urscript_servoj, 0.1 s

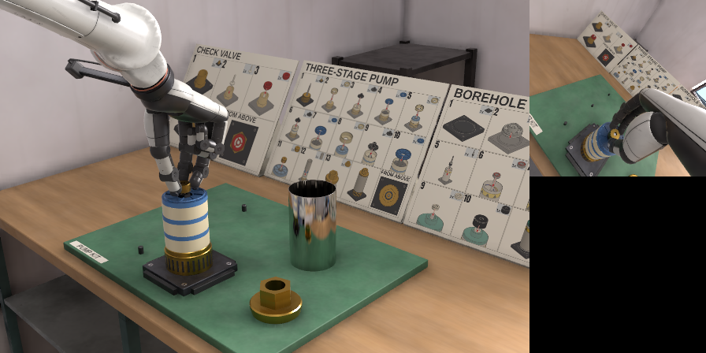R joints -11 -5 123 0 30 -19, 564 131 191, -1 0 -100, 96 28 -1, 17, tips 21 47 176, 34 85 178, 9 85 178, -14 60 80, -31 60 73. Torso joints 484. Base. Camera -61 -712 594, 65 67 -36, 71 -71 -4
servoj([-0.1848, -0.0840, 2.1391, 0.0046, 0.5303, -0.3320])
rq_move(224)
set_thumb([0.021, 0.047, 0.176])
set_index([0.034, 0.085, 0.178])
set_middle([0.009, 0.085, 0.178])
set_ring([-0.014, 0.060, 0.080])
set_little([-0.031, 0.060, 0.073])
set_torso([0.484])
set_base([0.000, 0.000, 0.0000])

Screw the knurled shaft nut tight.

servoj([-0.2433, -0.0971, 2.1538, -0.2932, 0.5222, 0.1082])
rq_move(252)
set_thumb([0.023, 0.062, 0.172])
set_index([0.033, 0.079, 0.176])
set_middle([0.008, 0.077, 0.175])
set_ring([-0.015, 0.060, 0.079])
set_base([0.000, 0.000, 0.0001])
